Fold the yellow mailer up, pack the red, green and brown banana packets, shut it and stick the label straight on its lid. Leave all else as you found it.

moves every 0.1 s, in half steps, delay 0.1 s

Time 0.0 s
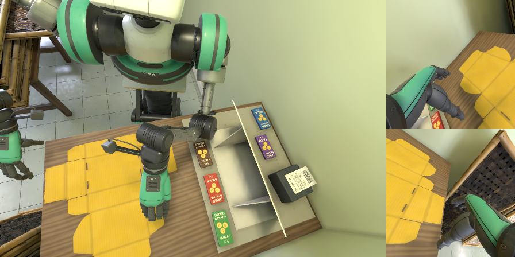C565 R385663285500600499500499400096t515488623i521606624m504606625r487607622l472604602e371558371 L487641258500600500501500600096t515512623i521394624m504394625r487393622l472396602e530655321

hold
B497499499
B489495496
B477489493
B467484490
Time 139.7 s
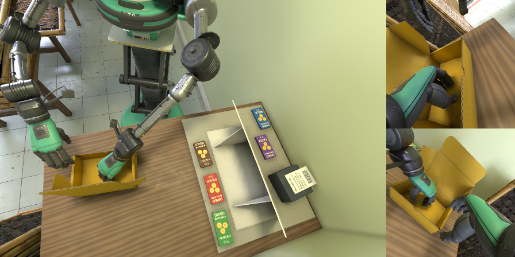C565 R413657291505599487536486408067t515506624i521588625m504587625r488588621l473588609e359630390 L443687284497600498580504559023t515471624i521433625m504433625r488432622l473430609e519597347

R497500484500494500500t500507500i500493500m500493500r500492500l499495500 L508492509502498501500t502525500i500493500m500493500r500493500l500493500
R496500469500486500500t500512500i500489500m500488500r500488500l499490500 L509450510502494501500t502521501i500499500m500499500r500499500l500499500e528456499
R496500473500486500500t500512500i500489500m500488500r500488500l500490499 L513410506500484500500t501511499i500495500m500495500r500495500l500495500e535428502
Rt500511500i500488500m500488500r500488500l500491499 L518398510500472500500t499499499i500492500m500492500r500492500l500493500e540420507
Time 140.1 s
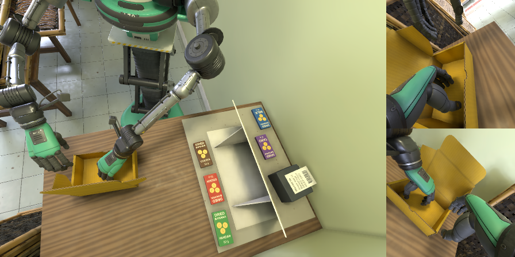C565 R412657287506599488542487410050t515514624i521580626m504579626r488579621l473581610e360630388 L444681286497600499578503562048t517492625i521429625m504429625r488429622l473427609e521593346

R513500500500488500500t500510500i500489500m500495500r500494500l500491500 L530414523499466502500t498501499i500485500m500485500r500487500l500486501e555442512
R529504501501474503500t500508500i500494500m500495500r500495500l500495500 L542438531501462503500t499502499i500486500m500486500r500487500l500486500e568462519
R539504498503466503500t500503500i500496500m500496500r500497500l500496500 L557460536504462506500r500491500e573476523
R541504497504464501500m500499500 L564476541506462506500t500502500
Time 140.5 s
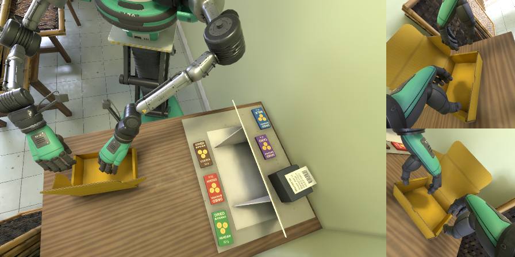C565 R415657286506599489551487415030t515524625i521568626m504571626r488571621l473572609e362629385 L450666290497600498563504577061t515492624i521416625m504416625r488417622l472413610e532580349

R541508493503464503500t501506498i500495499m500497499 L564484541506462506500m500499500
R541516493503466503500t500501500i501500500m500499500 L556486534504462506500
R539520486503466503500i500501500 L549488523502462505500
R537528479504466506500 L542490512502462505500
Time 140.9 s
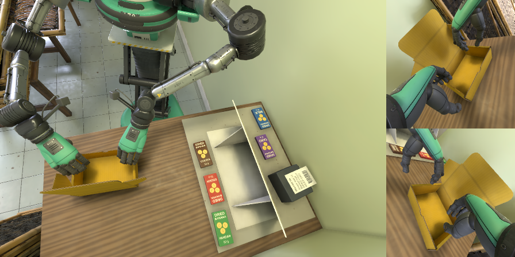C565 R424660285506600494574492433024t515528624i521566625m504567625r488568621l473570609e368627378 L464661298491600499536504593067t515494624i521412625m504412625r488412622l473410609e547578354

R538540475504466506500 L540492507501462504500e520498511
R537550472502468505500 L539492505501462504500
R529568478502476505500 L539492505501462503500
R520578484499484502500e560490480 L537488504501462503500
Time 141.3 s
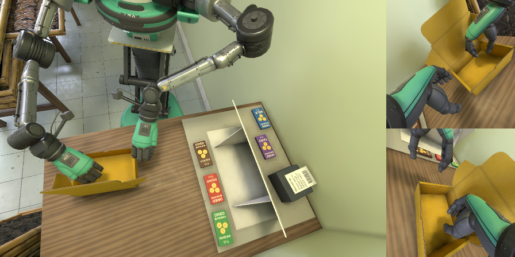C565 R432670280503600499588497453026t515526624i521567625m504567625r488568621l473570609e381625369 L473659300488599497508504600067t515494624i521412625m504412625r488412622l473410609e553579358

R511584493 L534490501501462504500
R503576499498496499500 L529490495501462504500
R499560502 L518494483499464504500
R499532497 L508494469496464505500
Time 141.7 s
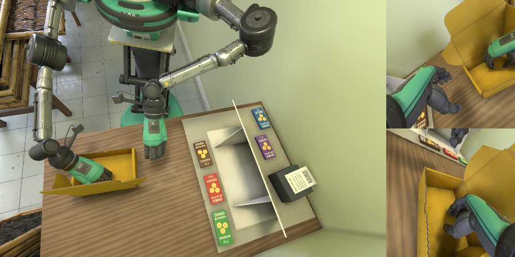C565 R434686278503600499591497458026t515526624i521567625m504567625r488568621l473570609e392624366 L479657299486599493480504598067t515494624i521412625m504412625r488412622l473410609e555579359

R499518497 L503494461496462505500
R497526501 L500496458496462505500e463500479
R497528501t499502500 L498496455494464504500
Rt498502500 L499498453495464502500
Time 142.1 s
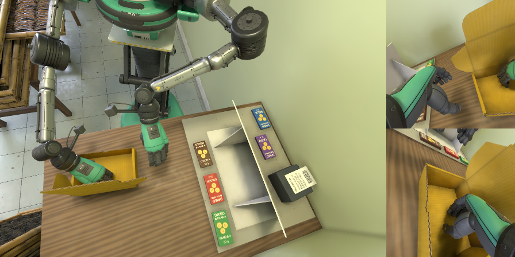C565 R434687278502600498591497458027t516525624i521567625m504567625r488568621l473570609e395623365 L480655291485598486454505588067t515494624i521412625m504412625r488412622l473410609e549580355

L501498454497462503500
L501496454496464505500
Rt497503500 L498498468497476503500
L499502485497490501500
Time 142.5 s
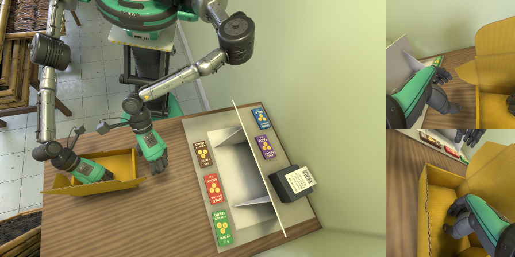C565 R434688278502600499591498458027t517525624i521567625m504567625r488568621l473570609e396623365 L480654283486597479432506573067t515494624i521412625m504412625r488412622l473410609e541582351

L500502494
Rt496503500
hold
Rt496504500
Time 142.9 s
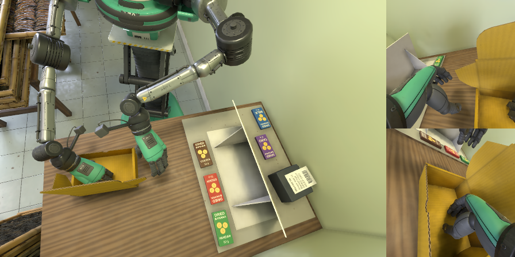C565 R434688278502600499591498458027t516525624i521567625m504567625r488568621l473570609e396623365 L480654282487597478431507572067t515494624i521412625m504412625r488412622l473410609e539582351

L500504494
Rt495504500 L501504492
Rt495504500
Rt495504500 L501504492
Rt495505500
hold
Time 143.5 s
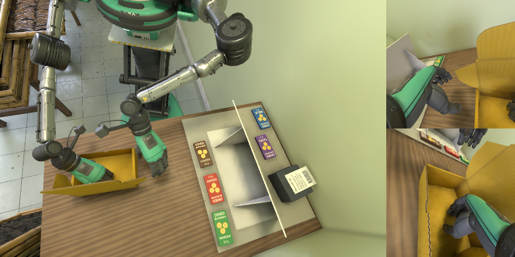C565 R434687278502600499591498458027t516525625i521567625m504567625r488568621l473570609e396623365 L480654282487597478431507572067t515494624i521412625m504412625r488412622l473410609e539582351

R497526501t495505499 L498504480500496500500
R498524499 L495508441503486499500e453510484
L486508423503482499500e432512481
R496522499t495505499 L471506443
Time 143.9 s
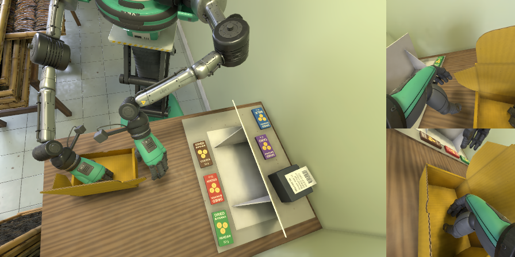C565 R434687278501600499591498458026t515526625i521567625m504567625r488568621l473570609e395623365 L480654277488597478428507569067t515494624i521412625m504412625r488412622l473410609e535583349

L462502474
L466504501
Rt494505499 L474502514
R500522500 L480504523
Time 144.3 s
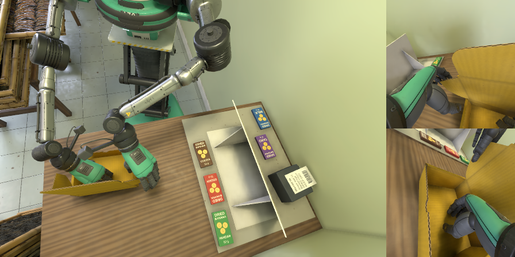C565 R434687278502600499591498458026t516526625i521567625m504567625r488568621l473570609e395623365 L473655271489597478425507565067t515494624i521412625m504412625r488412622l473410609e525586347

Rt494505499 L481506525
Rt494505498 L483506526
L484506528504500501500
L485506531509500503500e504490501
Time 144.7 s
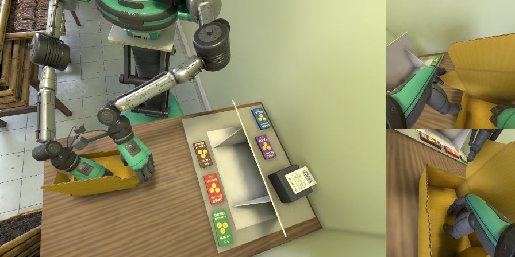C565 R434687278502600499591498458026t516526625i521567625m504567625r488568621l473570609e395623365 L469655277489597477425507565067t515494624i521412625m504411625r488412622l473410609e525585347

Rt494505499 L483508532513500505500m500503500
L471508528506502506500
L459508520499506504500m499504500
Rt494506499 L452508505495510496500
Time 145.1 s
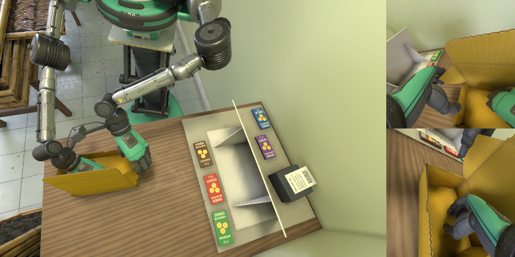C565 R434688278502600499591498458026t515526624i521567625m504567625r488568621l473570609e395624365 L465656284486597482425501566069t515494624i521410625m504411626r488412622l473410609e525584347

R498520499501500498500 L447508488494512487500i500505501
L450508472494516481500i501506501m500499500
L459510460497518478500i501506501
L469510455499516478500i501506501
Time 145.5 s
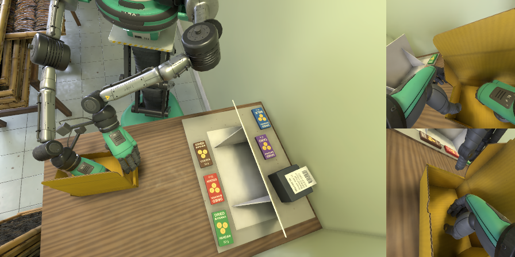C565 R434688278502600499591498458026t513526624i521567625m504567625r488568621l473570609e395624365 L456657284492597479431510571068t515494624i520410625m504413625r488412622l473410609e516586346

Rt498504500 L478508454498514482500i501505500
Rt500501501 L486508455498514487500e461510503
L493510458499512489500i502501500e469508504
Rt501500501 L497512459503510492500i502499500
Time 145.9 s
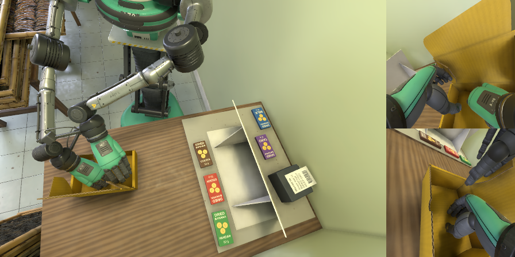C565 R434688278502600499591498458022t511530623i521567625m504567625r488568621l473570609e395624365 L451658275503598478441519578065t515494624i520416626m504412625r488412622l473410609e505589347

Rt502499501 L500510464502510494500i502498500
Rt503498501 L501506477i501496500
Rt504497501 L503504499i501495500
Rt504496501 L502500524498504499500i501494500
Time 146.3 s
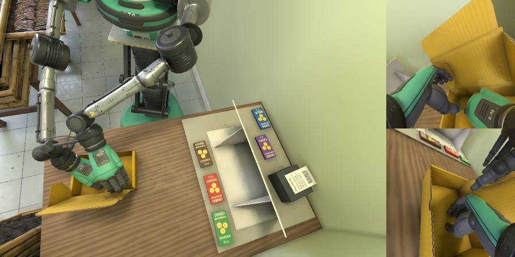C565 R434688278502600498591498458022t511530624i521567625m504567625r488568621l473570609e395623365 L451659269506598479446521582064t515494624i521418626m504412625r488412622l473410609e501591347

Rt505496501 L506496544499508497500i501494500
Rt505495502 L508492556497510497500i500495499e542468495
Rt506495502 L507492560499512497500i500496499e543470498
Rt506494502 L506490561503520497500e556486498
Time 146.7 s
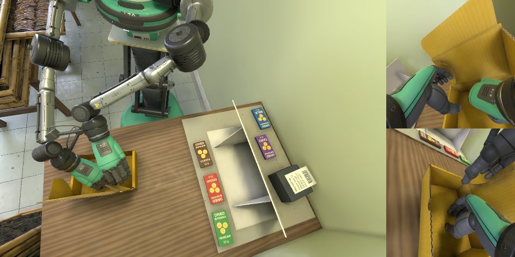C565 R434688277502600498591497458023t512529624i521567625m504567625r488568621l473570609e395623365 L452659278506597476451524584067t515494624i522412626m504412625r488412622l473410609e508586346

L506488563506528494500
Rt507494502 L507488560508532494500
Rt507493501 L508490549508532494500i499502501
Rt508493501 L513498530510534497500
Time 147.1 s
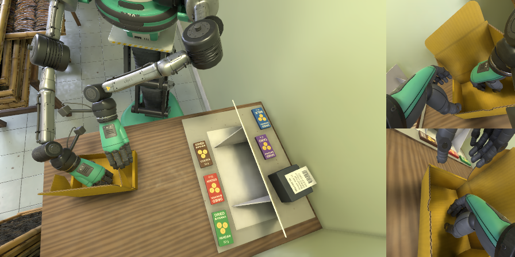C565 R434687277502600498591497458023t513529624i521567625m504567625r488568621l473570609e395623365 L453656291505597478468523592068t515494624i522410625m504412625r488412622l473410609e519582347

Rt508492501 L518504515509534499500
L519506506506534500500i500501500
Rt509492502 L519506506506534500500e550492513
Rt509492502 L520506505508534501500e550490515
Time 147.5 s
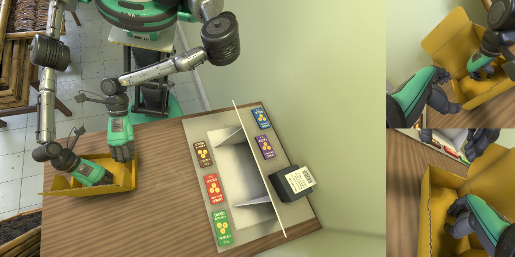C565 R434688277502600498591497458024t513528624i521567625m504567625r488568621l473570609e395623365 L457656296502598482492518598067t515494624i521412626m504412625r488412622l473410609e531580348

L516506503506528500500e540492514
Rt509492502 L508504503504516501500
hold
hold
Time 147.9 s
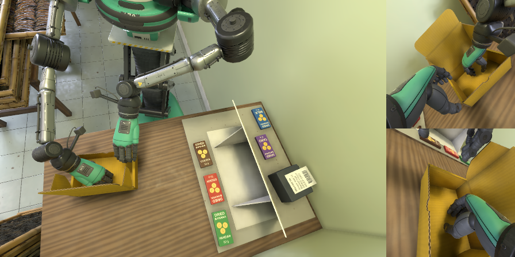C565 R434687277502600498591497458025t515527624i521567625m504567625r488568621l473570609e395623365 L460657297499599486512514598067t515494624i521412626m504412625r488412622l473410609e539578351

Rt508492502 L499502497
hold
Rt508491502 Le506514500
Le515542501
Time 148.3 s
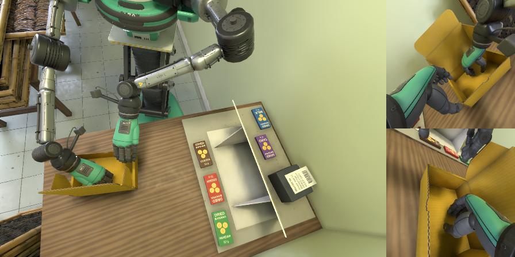C565 R434687277502600498591497458025t515527625i521567625m504567625r488568621l473570609e396623365 L460657297498599486512514598067t515494624i521412626m504412625r488412622l473410609e539579351

Le526574505
Le525586508
Rt506492501 Le520586511
Rt504493500 Le512586515
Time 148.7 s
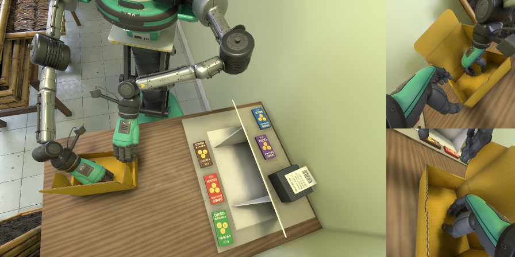C565 R434687277502600498591497458027t519525625i521567625m504567625r488568621l473570609e396623365 L460657297498599486512514598067t515494624i521412626m504412625r488412622l473410609e543591352

Rt502494500 Le506586519
Rt500495500 Le501584522
Rt498496501 Le494582523
Rt497497501 L501504498e487582527
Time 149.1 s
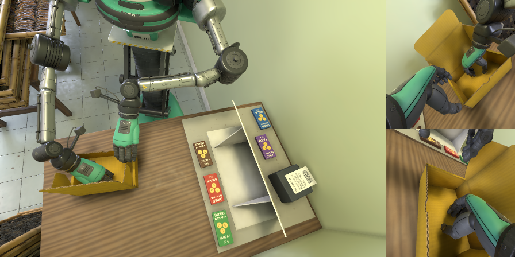C565 R434687278502600499591498458029t520523624i521567625m504567625r488568621l473570609e395623365 L460657297498599486512514598067t515494624i521412626m504412625r488412622l473410609e545609356

Rt497498501 Le481580531
Rt496498501 Le474580533
R495522502t495499501 Le467578535
Rt495499500 Le459576539
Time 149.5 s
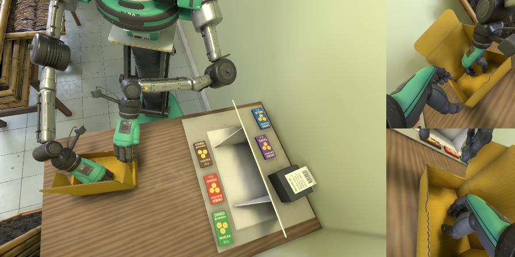C565 R434687278502600499591498458029t519523625i521567625m504567625r488568621l473570609e395623365 L460657297498599486512514598067t515494624i521412626m504412625r488412622l473410609e542627362

Rt494500500 Le452572543
Rt493500500 Le442568546
Rt492500500 Le435562548
Rt492501500 Le430556550
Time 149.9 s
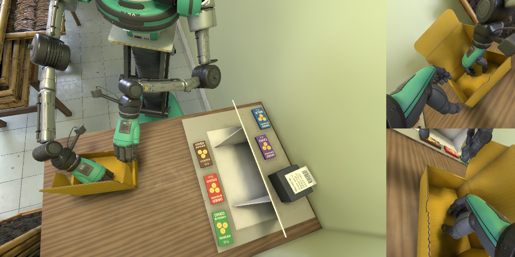C565 R434687278502600499591498458028t519524625i521567625m504567625r488568621l473570609e395623365 L460657297498599486512514598067t515494624i521412626m504412625r488412622l473410609e532642371

Rt491501500 Le423548552
Le417540552
Rt490502500 Le412530552
L499504497501500498500e424520544
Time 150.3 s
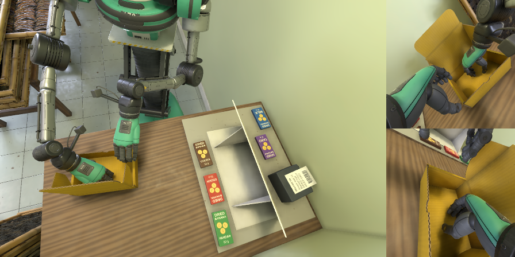C565 R434687278502600499590498457028t518524625i521567625m504567625r488568621l473570609e395623365 L460657297498599486512514598067t515494624i521412626m504412625r488412622l473410609e516653382

Rt490502499 Le458508524
Rt489503499
hold
Rt489503499
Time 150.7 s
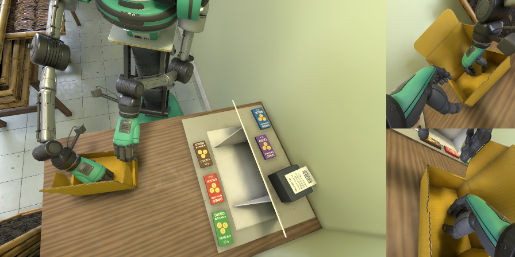C565 R434687278502600500590498457027t517525625i521567625m504567625r488568621l473570609e395623365 L460657298498599486512514598067t515494624i521412626m504412625r488412622l473410609e506655388

Rt488503499 Lt500499500m500501500r500501500
R495518496t488504498 L498474493491500501500t500493500i500506500m500507500r500506500l500506500e521496488
R496514499 L498436493480504504500t500488500i500511500m500512500r500512500l500511500e553488469
R498512499t494501499 L498412495473506505500t500489500i500511500l500511500e571478454
